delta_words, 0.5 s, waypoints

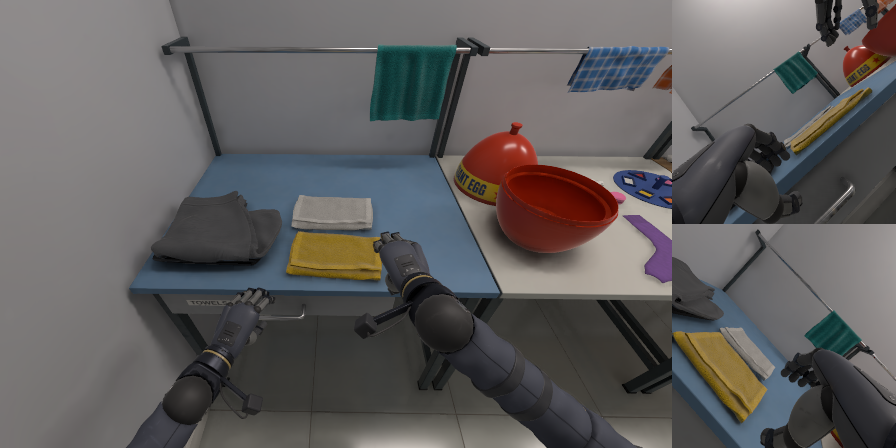R 104 470 385, 0 85 53, -24 -52 82, 70, tips 15 4 124, 21 89 125, 4 90 125, -12 90 122, -28 91 109. L -160 591 353, 21 69 69, -25 72 -64, 42, tips 15 -18 124, 21 -75 125, 4 -75 125, -13 -76 121, -28 -78 109. Base. Head 0 42. Camera 1392, 0 67 74, 100 0 0

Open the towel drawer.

R away 1 close 1t499501500i500500500m500500500r500500500l500499500 L right 2 down 76 away 6 tipaway 11 ccw 5 tipright 6 close 3t500499500i500500500m500502500r500501500l500501500 B500500500 E497499
